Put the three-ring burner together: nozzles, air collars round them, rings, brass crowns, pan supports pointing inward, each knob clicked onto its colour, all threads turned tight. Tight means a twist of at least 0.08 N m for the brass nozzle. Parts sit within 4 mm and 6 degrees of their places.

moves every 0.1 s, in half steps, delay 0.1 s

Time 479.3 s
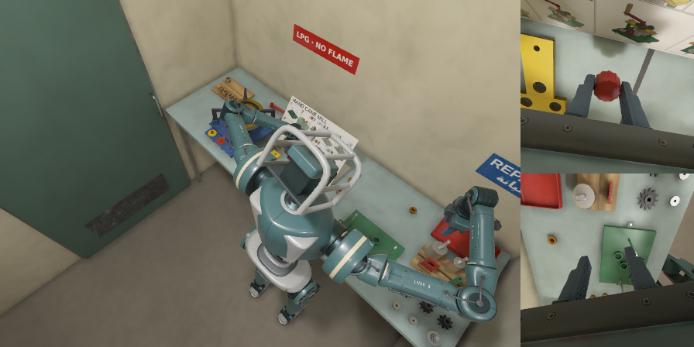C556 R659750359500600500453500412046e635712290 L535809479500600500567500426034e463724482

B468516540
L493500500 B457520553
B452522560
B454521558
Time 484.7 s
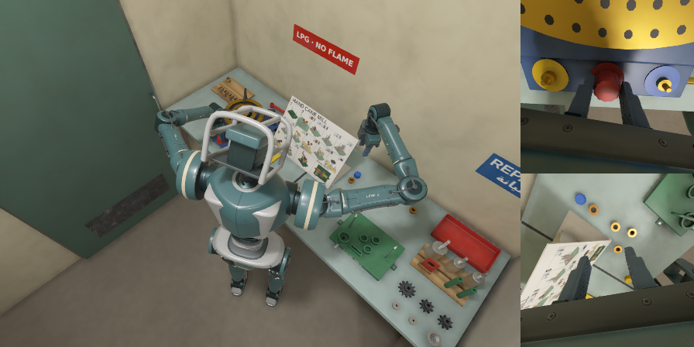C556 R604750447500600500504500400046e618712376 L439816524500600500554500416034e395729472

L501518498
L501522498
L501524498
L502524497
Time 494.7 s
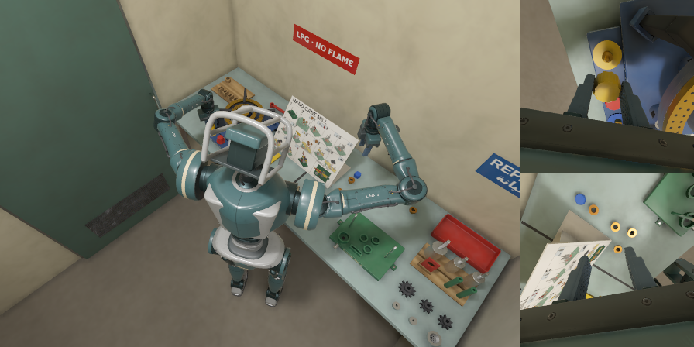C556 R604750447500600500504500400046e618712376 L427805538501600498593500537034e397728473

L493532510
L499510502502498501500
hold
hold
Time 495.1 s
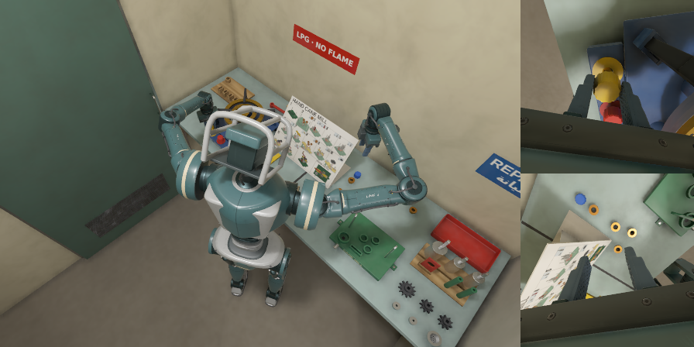C556 R604750447500600500504500400046e618712376 L426809539500600499592500539034e398730474

hold
hold
L502508501
L502518501
L500524500
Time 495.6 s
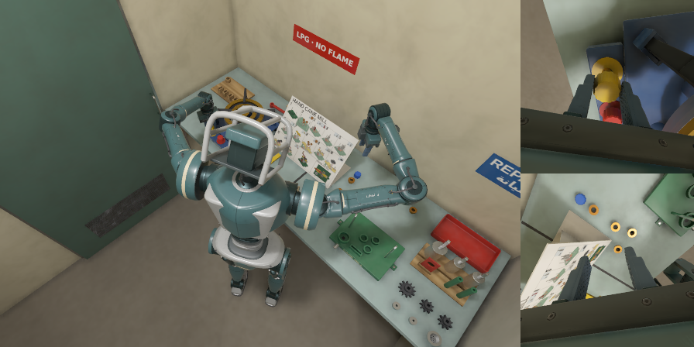C556 R604750447500600500504500400046e618712376 L426811539500600499592500539034e399731474

L500522500
L500518500
L500514500
L500508500
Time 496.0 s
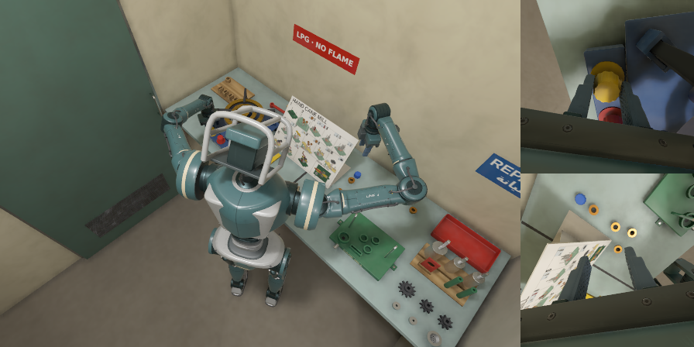C556 R604750447500600500504500400046e618712376 L426816539500600499592500539034e400733474

hold
L500500500
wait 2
L500504500
L500510500
L500514500
L500518500
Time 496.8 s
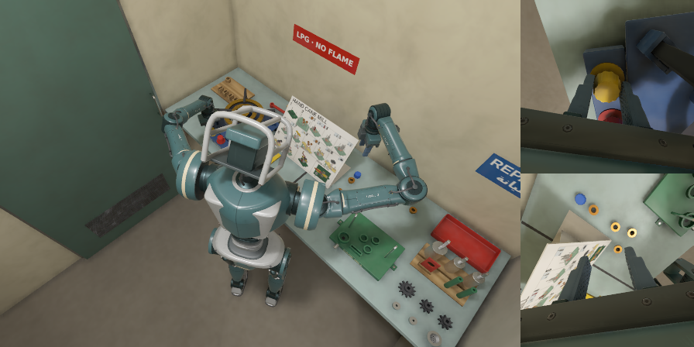C556 R604750447500600500504500400046e618712376 L426816539500600500592500539034e401734474

L500522500
L500524500
L500524500
hold
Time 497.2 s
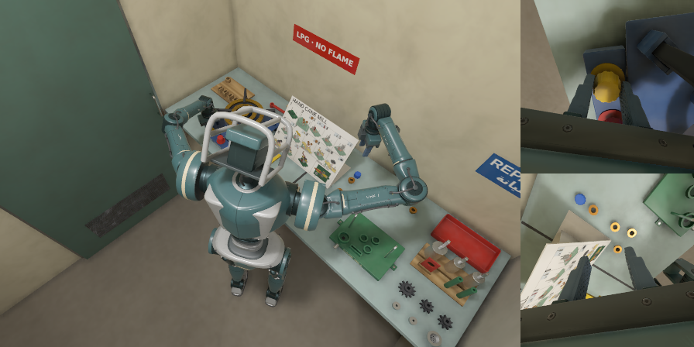C556 R604750447500600500504500400046e618712376 L426816539501600500592499539034e401734474

L500526500
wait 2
L500518500
L500510500
L500504500
L500500500
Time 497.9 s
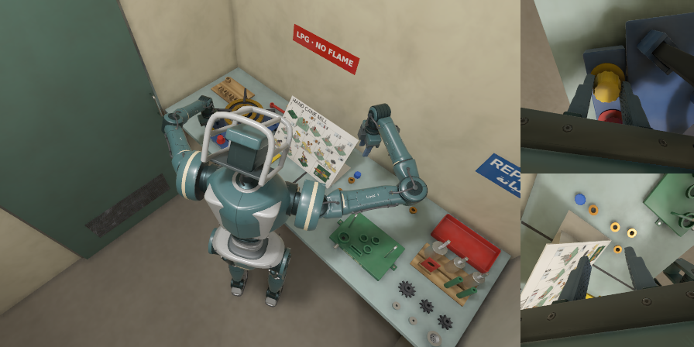C556 R604750447500600500504500400046e618712376 L426816539501600500592500539034e400734474

L502496501
hold
hold
L500500500500500500500
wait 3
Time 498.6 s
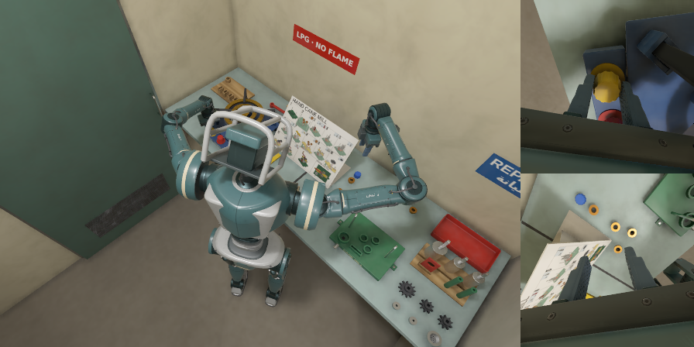C556 R604750447500600500504500400046e618712376 L426816539501600500592499539034e400734474

R518524516499500504507 L500500500500500500510
R536550535500500507500 L500494500500500500509
R548568546500500510500 L501464498499500502500
R553576553500500513500 L501430496
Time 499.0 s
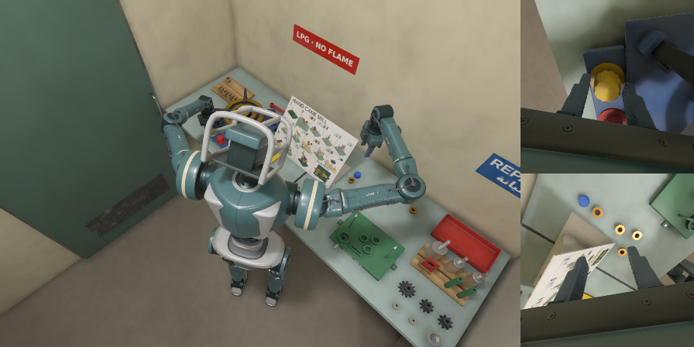C556 R611759454495600499504500400053e618714380 L426813539500600500592500539043e399732474

R553582553500498513500 L499406482
R548590549500498510500 L497396465
R537600538501500506500 L496400449
R525608527502500504500 L494406438
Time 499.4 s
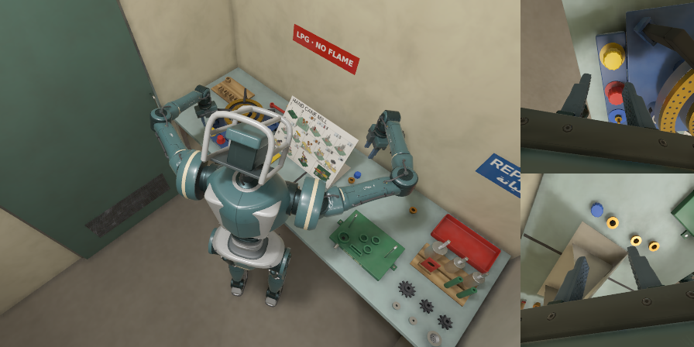C556 R621779464487599499505499400053e617719391 L425791532500600500592500539043e388721468

R512612514 L492408431
R504614505e496534522 L493408430498500499500
R502608501e494532518 L493408430
R499598502e493536520 L492408431
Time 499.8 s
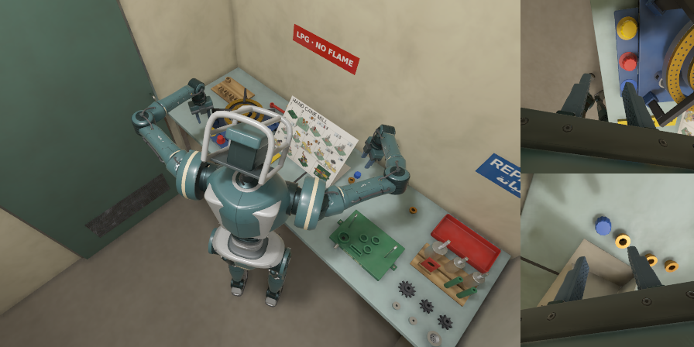C556 R623804466486599499505500400053e615727396 L424771517500600500592500539043e377715457

R500580500e493532520 L494414435498500499500
R500558500 L496422442
R500532500 L495436451
R499510502 L496452462
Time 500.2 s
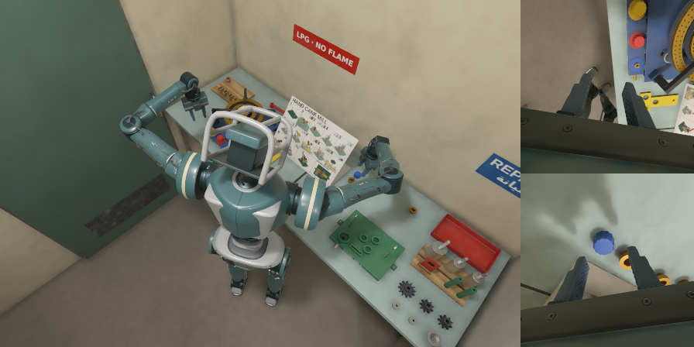C556 R622817466486599499505500400053e614733399 L422754504501600500592499538043e371713450

L499474479
R500500500 L500492493
L500500500500500500500
hold
R500504500
